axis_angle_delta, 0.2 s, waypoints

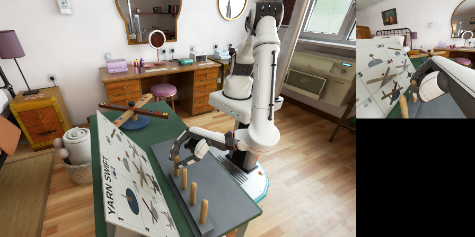R 628 226 110, 64 -21 -74, -2 -97 26, 12, tips 22 49 177, 34 83 178, 8 81 178, -14 58 86, -30 57 78. Base. Camera 882 619 577, -47 -71 -53, -84 55 0

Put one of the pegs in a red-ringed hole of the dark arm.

position: -0.1 0.0 0.0; rotation: 0.48 -0.87 0.15 0.7; gripper: 0.0; thumb: 0.1 1.4 -0.4; index: -0.1 -0.6 -0.2; middle: 0.0 -0.5 -0.2; ring: -0.1 0.1 -0.4; little: 0.0 0.1 -0.3
base: 0.0 0.0 0.0
